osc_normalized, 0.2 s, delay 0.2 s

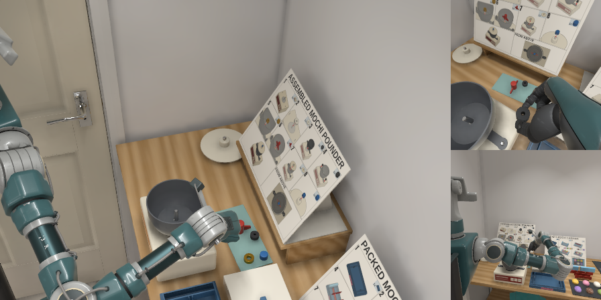R 448 -380 217, -13 52 -84, 98 -8 -20, 11, tips 15 29 124, 15 64 125, 6 45 62, -10 43 56, -22 41 51. Base. Camera -43 -1171 1449, 39 58 -71, 85 -53 3

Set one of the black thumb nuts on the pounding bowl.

[-0.105, 0.110, -0.153, 0.003, -0.004, 0.189, 1.00, 0.000, 0.000, 0.000, 0.000, 0.000, 0.000, 0.000, 0.000, 0.000, 0.000, 0.000, 0.000, 0.000, 0.000, 0.000, 0.000, 0.000, 0.000]
